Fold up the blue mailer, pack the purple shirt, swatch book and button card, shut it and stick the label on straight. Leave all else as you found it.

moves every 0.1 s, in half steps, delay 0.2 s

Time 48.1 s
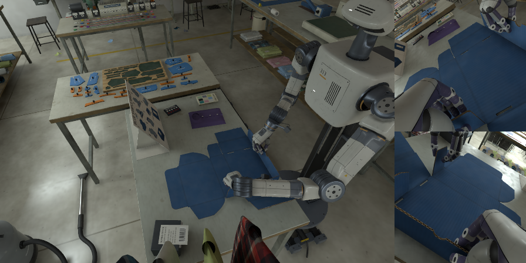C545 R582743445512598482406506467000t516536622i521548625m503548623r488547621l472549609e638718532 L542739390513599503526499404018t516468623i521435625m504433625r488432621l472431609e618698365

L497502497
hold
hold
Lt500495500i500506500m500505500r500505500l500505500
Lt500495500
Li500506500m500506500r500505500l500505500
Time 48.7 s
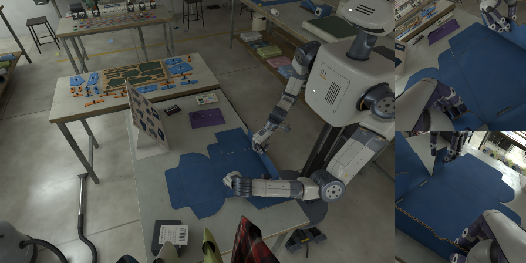C545 R582743445512598482406506467000t516536622i521548625m503548623r488547621l472549609e638718532 L542739390513599503526499404025t515473624i521434626m504433625r488433621l472431609e618698365

Lt500496500i500506500m500506500r500505500l500506500
Li500506500m500506500r500505500l500506500
Lt500497500i500506499m500506499r500505500l501506500
Lt500496500i500507499m500506499r500505500l501506500
Li500505500m500505500r500505500l500506500
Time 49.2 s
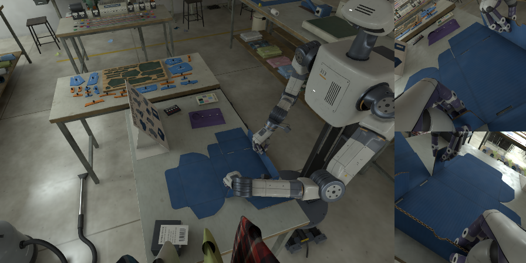C545 R582743445512598482406506467000t516536622i521548625m503548623r488547621l472549609e638718532 L542739390513599503526499404011t515467624i521442626m504441626r488440622l472439609e618698365

Lt499496500m500504500r500505500
Lt500493498i500503498m500501499r500507500l500505500
Lt502476490i499512494m500505497
Lt505462479i498520489m501509494r501506497
Lt506459475i498522488m501511494r502508496l501503499
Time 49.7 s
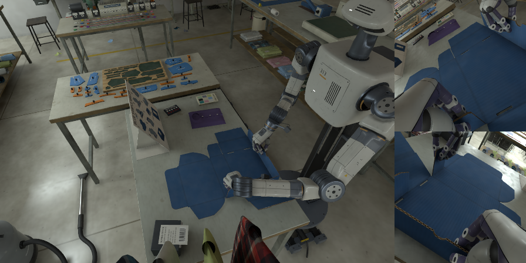C545 R582743445512598482406506467000t516536622i521548625m503548623r488547621l472549609e638718532 L542739390513599503526499404001t515464625i521449626m504448626r488448622l472447609e618698365

Lt506459475i498523488m501511494
Lt506460476r501507496
Ll501503499
hold
L500502500499500502500
L508500502495498515500
R502522501 L519498506489498528500
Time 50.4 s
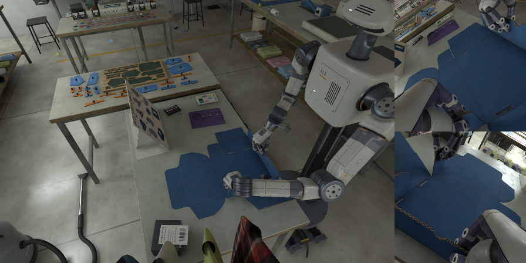C545 R582743445512598482406506467000t516536622i521548625m503548623r488547621l472549609e638718532 L542739390513599503526500403000t515461624i521450625m504449624r487449622l472450610e618697365

L527498508484498537500
L529500509486498540500e584544492
L529502509488498540500
L529504509490498541500
L529506507490498541500l503503499
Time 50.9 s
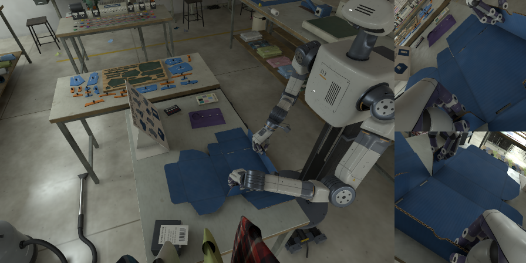C545 R582743445512598482406506467000t516536622i521548625m503548623r488547621l472549609e637718532 L545738392491599495526497404000t515461624i521450625m504449624r487449622l471450610e631704363

L531508507489498543500
L531510507489500543500
L529512507489500543500
L527514506490500541500
L527516506490498539500
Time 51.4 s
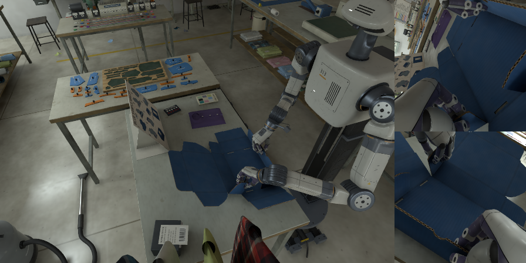C545 R582743445513598482406506467000t516536622i521548625m503548623r488547621l472549609e637718532 L551738394458590485527497404000t515461624i521450625m504449624r487449622l472450610e652711362

L531520507495498522500
L533524508502498501500
L532530506508498480500e512504508
L529538507513498464500
L524540505517496457500m500509496r501505498l500503499
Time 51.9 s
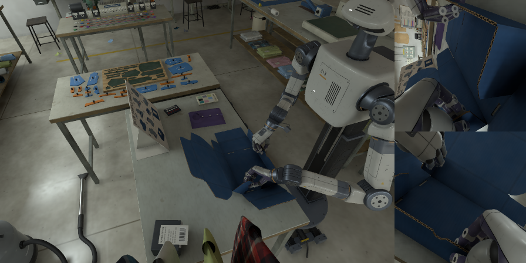C545 R582743445512598482406506467000t516536622i521548625m503548623r488547621l472549609e637718532 L558740395439577480528498404000t515462624i521450625m504449624r487450621l473450610e669713363

L515538500515498457500t509459475l499503499
R498518499 L503536497511498470500
R494514498 L490534493
R481512494 L475532486505496491500
R463510491 L458528479502494492500t508460475m503510494r501504498l500502499
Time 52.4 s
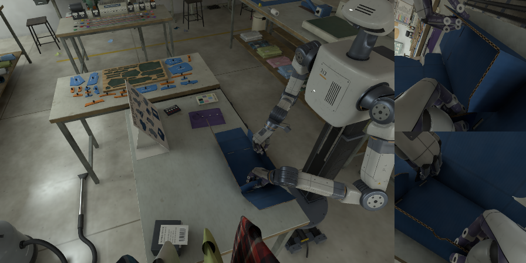C545 R582743445512598482406506467000t516536622i521548625m503548623r488547621l472549609e637718532 L563745397461591488528499404000t513461623i520450625m502450624r487450621l473451610e663713363

R445510487 L445524475502494494500
R439512487e453504481 L441524474501494496500
R441512488 L443522474501494496500
R448510492 L451522476501494496500
R462512495 L462528480
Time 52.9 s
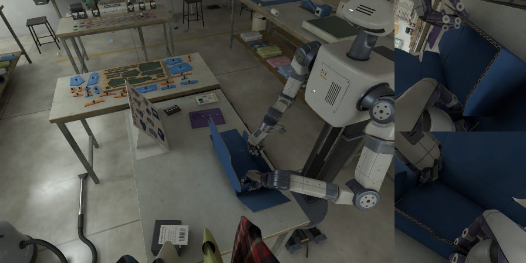C545 R574743443513598482406506467000t516536622i521548625m503548624r488547621l472549609e631720528 L555747395463592488530500405000t515460623i521449625m509449624r487450621l473451609e656713364

R477512499 L478534485
L488532490
hold
Lt506461476m497512494l501502499
hold
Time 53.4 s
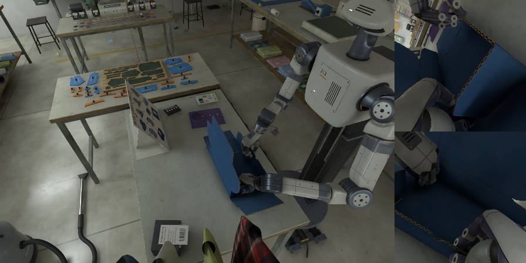C545 R566743441513598482406506467000t516536622i521548625m503548624r488548621l472549609e625720525 L549750393463592488532500405000t515460623i521449625m508449624r487450621l473451609e651713365

hold
R496502499501500498500 Li498525486m503509495
hold
hold
Lt506461477m501511495
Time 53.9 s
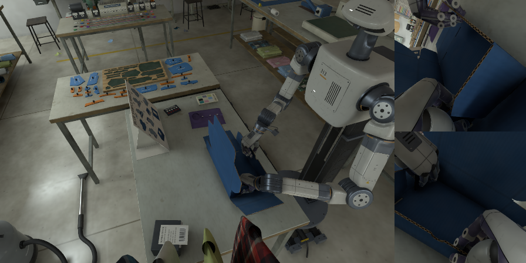C545 R566743441512598482406506467000t516536622i521548625m503548624r488548621l472549609e625720525 L549750393463592488532500405000t515460623i521448626m502449624r487450621l473451609e651713365

hold
R498500499
hold
hold
R498502499
R498502499500500500500t504531485i498481490m502492495
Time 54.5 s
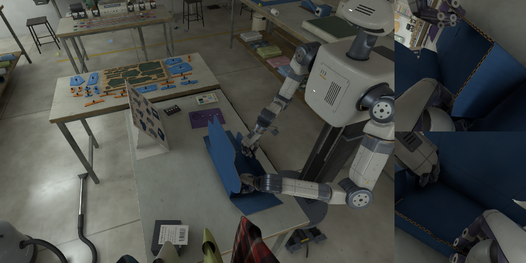C545 R566743441513598482406506466000t516536622i521548625m503548624r488548621l472549609e625720525 L548750393463592488532500405000t515460623i521448626m502449624r487450621l473451609e651713365

Rt501513496i499493497m501497498r500498499
Rt500499500i500501500m500501500r500501500l500501500 Lt505461477m503511494l500501499
Rt500497500i501503501m499503500r500503500l500503500
Rr500503500
Rr500502500l500503500 L498516493
Rt500498499i500505499m499506500r500506500l500506500
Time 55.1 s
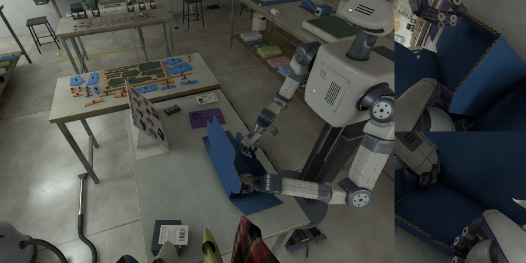C545 R566743441512598482406506466003t516532623i521551626m503550624r488550621l472551609e625720526 L548750393463592488532500405000t515460623i521448626m508449625r487450621l473451609e650712365

Rt500497501i500511501m500508501r500509500l500509500
Rt500495501i500511499m501510501r500509500
R498502501t500495502i500507500r500507500l500508500
R499500504502502499500t500494501i500505500m501506501r500507500l500508500 Lm497512493
R500488506502502501500t499495500i500504500
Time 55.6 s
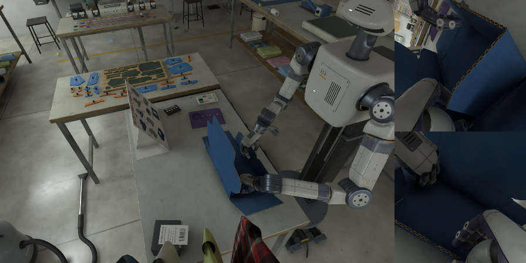C545 R566743441512598482406506466017t515528624i522560626m503559624r488559621l472560609e625720525 L548750392463592488532500405000t515460623i521449626m508449625r487450620l473451609e650712365

R503470505499502504500t500495500i500505500m500505500r500506500l500506500
R505454504498500508500t500498500
R505444506498500508500t500499500i500504500m500504500r500503500l500503500
R489448522493502510500l500502500
R468456542488506511500t500502500r500501500
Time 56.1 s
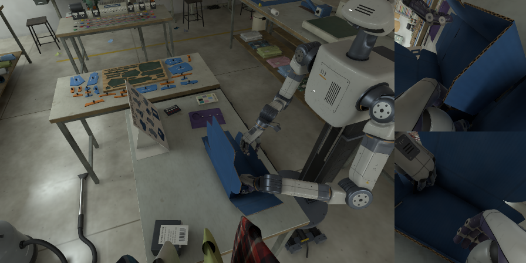C545 R567738442510598481405503467032t515520625i521567625m504567625r488568621l472570609e625720526 L548750392463592488532500405000t514460623i521448626m502449624r487450621l473451609e650712365

R448468566481508513500t500504500
R434476580478510516500
R425484588476510518500
R421488587476510516500
R419502580478508510500e501460578
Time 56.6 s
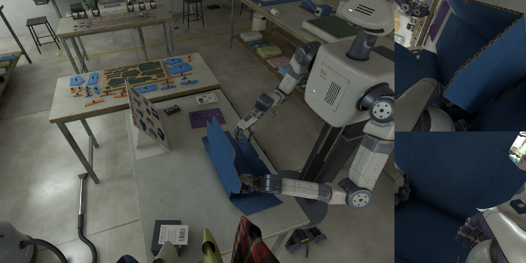C545 R557727455497595468404488473030t515524624i522569625m504569625r488569621l472571609e627716537 L548750392463592488532500405000t514460623i521448626m502449624r487450621l473451609e650712365

R414520574482506505500r500501500l500501500
R410536567484502499500 Lt505462477i498526486m503513493l501500500
R408546562485500493500t500499500m500501500
R404550560488500492500
R405550557488500492500 Lt504462477m499512493
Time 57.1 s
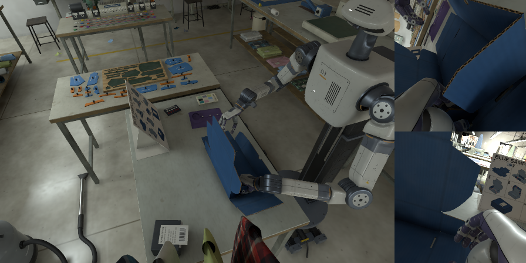C545 R537730473491588453404479480030t515524624i522569625m504569625r488570622l472572609e625707555 L548750392463592488532500405000t515460623i521448626m505449625r487450621l473450609e650712365

R402548526490498493500
R399548490495496490500
R410540458499496491500 Lm503513492
R434532444499496491500
R473520437
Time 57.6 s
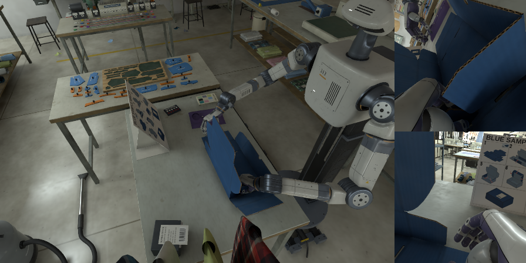C545 R513741479498584446403485480031t515524624i521569625m504570625r488570622l472572609e608700559 L548750392463592487532500405000t514460623i521448626m502449625r487450621l473450609e650713365

R509508436501498498500 Lm499512493l499500500
R543502457505498504500
R561500485506498506500
R573502501509498511500
R575504500511496512500i499500500
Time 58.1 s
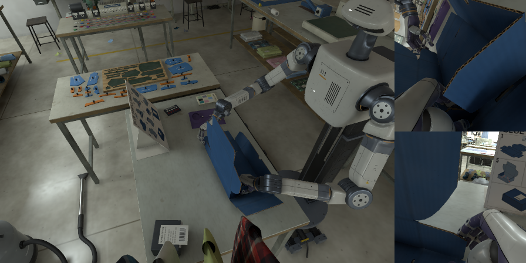C545 R511744467501584446403487477031t515524624i522569625m504570625r488570622l472572609e600705548 L548750392463592488532500405000t515460623i521448626m507449625r487450621l473450609e650712365

R574504483510494514500
R571504467512494516500 Ll501501500
R561504450512494516500
R549504438512494516500
R533504426512492516500i500498499
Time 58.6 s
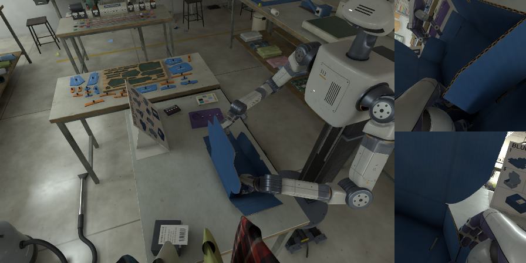C545 R529744466493588453406479473032t515524624i521571626m504570625r488570622l472572609e616709550 L548750392463592488532500405000t515460623i521448626m507449625r487450621l473450609e650712365

R518504422511492518500i501497499 Lm498513492l501501499
R498502418511490518500
R480502421509490517500i501499500
R471502437508492515500
R474502456505494512500 Ll501499500
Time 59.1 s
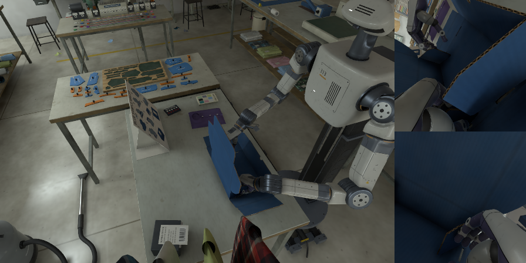C545 R535745448481591462413467464031t515524624i521568625m504570625r488570622l472572609e622716537 L548750392463592488532500405000t514460623i521448626m502449624r487450621l473450609e650712365

R484502478i500501501
Ri500502501 Ll499500500
Rm501501500
R501500498502498501500
R522490503504486499500
R544476505509472497500m500502501l500501500
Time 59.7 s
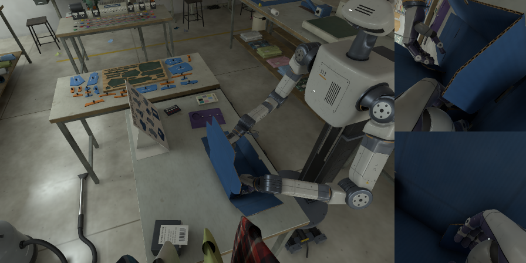C545 R531745440476590464416462460031t515524624i521570626m504569625r488570622l472572609e618718528 L548750392463592488533500405000t514460623i520448626m501449624r487450621l473450609e650712365

R543468509514462496500 Li498527485m504514491l500501500
R522468509514460496500t500499500i500501500r500501500
R501470509514460496500m500501500
R489468507516458496500r500501500l500501500
R485468508515458498500r500501500
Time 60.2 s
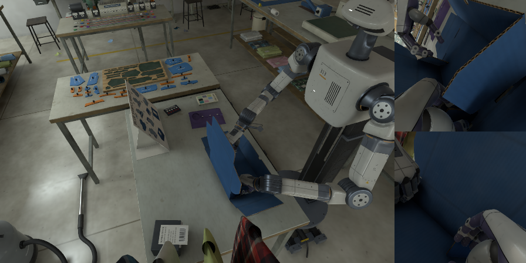C545 R539740442485593467427467440032t515523624i521570626m504571626r488570622l472573609e609712541 L548750392463592488533500406000t514460623i521448626m503449624r487450621l473450609e650712365

R483468507513458498500t500499500i500501500
R485470508513460498500r500501500
R485472508515460500500t500498500i500501500m500501500r500501500l500501500
R491478510515462507500t500499500r500501500
R493482508515464511500t500498500i500502500m500502500r500502500l500502500
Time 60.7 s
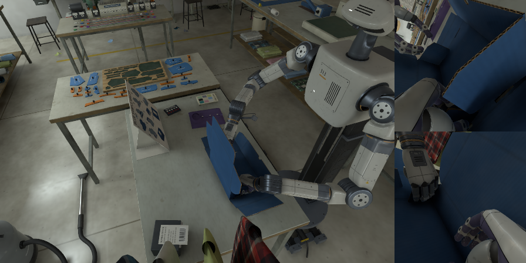C545 R537732444496597475451476416034t515522624i521572626m504572626r488572622l472574609e588696549 L548750392463592488533500406000t514460623i521448626m503449624r487450621l473451609e650712365

R499490510514468515500
R501494511515470519500t500498500r500502500l500502500
R507500512514470523500
R507502512515470527500t500498500i500502500m500502500r500502500l500502500
R509504513515472527500r500501500
